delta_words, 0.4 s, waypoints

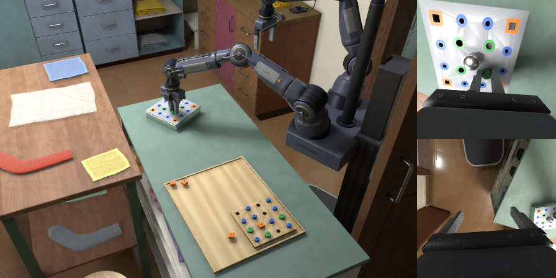R 255 848 1734, 0 100 0, -67 0 -74, 110. L -168 1095 1542, -1 100 1, 80 1 -60, 20. Base. Camera 1157, 0 64 77, 100 1 0

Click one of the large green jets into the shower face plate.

R right 0 L right 1 down 20 near 1 tipaway 0 close 20 B500500500
